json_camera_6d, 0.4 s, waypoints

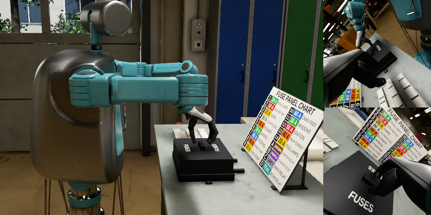R 152 122 1369, 2 97 25, 100 -3 5, 41, tips 15 19 125, 21 75 125, 4 76 125. L 116 36 1581, 0 99 15, -7 -15 99, 35, tips 15 -22 124, 21 -71 125, 5 -72 125. Base. Camera 559, 1 -97 -24
{"right": {"position": [0.152, 0.122, 1.369], "rotation": [-0.053, -0.252, 0.966, 0.998, -0.034, 0.046], "gripper": 0.041, "thumb": [0.015, 0.019, 0.125], "index": [0.021, 0.075, 0.125], "middle": [0.004, 0.076, 0.125]}, "left": {"position": [0.116, 0.036, 1.581], "rotation": [-0.998, 0.008, -0.066, -0.067, -0.153, 0.986], "gripper": 0.035, "thumb": [0.015, -0.022, 0.124], "index": [0.021, -0.071, 0.125], "middle": [0.005, -0.072, 0.125]}, "base": [0.000, 0.000, 0.000]}

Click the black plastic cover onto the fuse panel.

{"right": {"position": [0.141, 0.073, 1.345], "rotation": [-0.053, -0.251, 0.967, 0.998, -0.033, 0.046], "gripper": 0.050, "thumb": [0.015, 0.014, 0.124], "index": [0.021, 0.080, 0.125], "middle": [0.004, 0.079, 0.126]}, "left": {"position": [0.116, 0.036, 1.581], "rotation": [-0.998, 0.008, -0.066, -0.067, -0.153, 0.986], "gripper": 0.035, "thumb": [0.015, -0.022, 0.125], "index": [0.021, -0.071, 0.125], "middle": [0.005, -0.072, 0.125]}, "base": [0.000, 0.000, 0.000]}
